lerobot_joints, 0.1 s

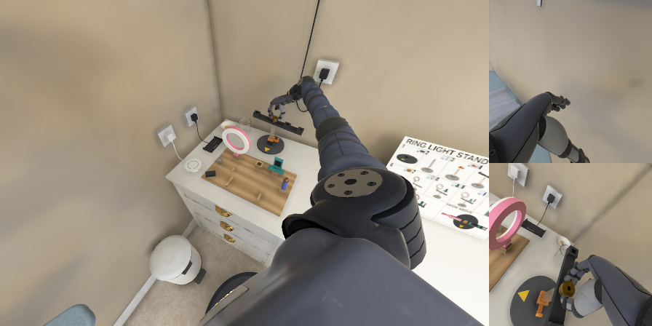R joints 49 58 -15 35 77 -68 -52, 555 -675 203, 2 1 -100, 99 15 2, 24, tips 15 27 124, 24 65 125, 6 65 125, -10 43 56, -22 42 51. L joints 72 117 -68 135 45 -53 133, 428 501 429, 76 -21 -61, -26 -96 0, 96, tips 15 12 123, 21 -106 124, 4 -106 125, -13 -107 122, -28 -104 102. Torso joints 797. Base. Head -42 49. Camera 108 -52 704, 48 -43 -76, -67 -74 0
{"right_j1.pos": 49.1, "right_j2.pos": 58.3, "right_j3.pos": -15.3, "right_j4.pos": 34.5, "right_j5.pos": 77.1, "right_j6.pos": -67.8, "right_j7.pos": -52.4, "right_grip.pos": 25, "right_thumb_x.pos": 14.5, "right_thumb_y.pos": 26.6, "right_thumb_z.pos": 123.9, "right_index_x.pos": 23.7, "right_index_y.pos": 65.4, "right_index_z.pos": 125.1, "right_middle_x.pos": 5.9, "right_middle_y.pos": 65.3, "right_middle_z.pos": 124.8, "right_ring_x.pos": -10.0, "right_ring_y.pos": 43.0, "right_ring_z.pos": 55.8, "right_little_x.pos": -21.9, "right_little_y.pos": 42.1, "right_little_z.pos": 50.7, "left_j1.pos": 71.8, "left_j2.pos": 117.3, "left_j3.pos": -68.5, "left_j4.pos": 135.3, "left_j5.pos": 45.3, "left_j6.pos": -52.9, "left_j7.pos": 133.1, "left_grip.pos": 100, "left_thumb_x.pos": 15.0, "left_thumb_y.pos": 12.0, "left_thumb_z.pos": 123.1, "left_index_x.pos": 21.1, "left_index_y.pos": -105.7, "left_index_z.pos": 124.2, "left_middle_x.pos": 4.0, "left_middle_y.pos": -106.2, "left_middle_z.pos": 125.3, "left_ring_x.pos": -12.5, "left_ring_y.pos": -106.9, "left_ring_z.pos": 121.5, "left_little_x.pos": -28.2, "left_little_y.pos": -104.4, "left_little_z.pos": 102.2, "t1.pos": 796.6, "forward.pos": 0.0, "left.pos": 0.0, "turn_left.pos": 0.0, "pan.pos": -41.9, "tilt.pos": 49.4}

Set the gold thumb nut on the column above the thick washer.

{"right_j1.pos": 41.3, "right_j2.pos": 60.6, "right_j3.pos": -14.2, "right_j4.pos": 44.5, "right_j5.pos": 74.9, "right_j6.pos": -62.6, "right_j7.pos": -36.2, "right_grip.pos": 9, "right_thumb_x.pos": 16.0, "right_thumb_y.pos": 39.5, "right_thumb_z.pos": 120.3, "right_index_x.pos": 22.6, "right_index_y.pos": 57.9, "right_index_z.pos": 123.1, "right_middle_x.pos": 5.9, "right_middle_y.pos": 59.9, "right_middle_z.pos": 123.3, "right_ring_x.pos": -10.1, "right_ring_y.pos": 43.3, "right_ring_z.pos": 55.7, "right_little_x.pos": -21.5, "right_little_y.pos": 42.1, "right_little_z.pos": 50.6, "left_j1.pos": 71.8, "left_j2.pos": 117.3, "left_j3.pos": -68.5, "left_j4.pos": 135.4, "left_j5.pos": 45.4, "left_j6.pos": -53.0, "left_j7.pos": 133.2, "left_grip.pos": 100, "left_thumb_x.pos": 15.0, "left_thumb_y.pos": 11.9, "left_thumb_z.pos": 123.1, "left_index_x.pos": 21.1, "left_index_y.pos": -105.6, "left_index_z.pos": 124.2, "left_middle_x.pos": 4.0, "left_middle_y.pos": -106.2, "left_middle_z.pos": 125.3, "left_ring_x.pos": -12.6, "left_ring_y.pos": -106.9, "left_ring_z.pos": 121.5, "left_little_x.pos": -28.2, "left_little_y.pos": -104.3, "left_little_z.pos": 102.2, "t1.pos": 796.5, "forward.pos": 0.0, "left.pos": -0.1, "turn_left.pos": 0.0, "pan.pos": -41.9, "tilt.pos": 49.4}
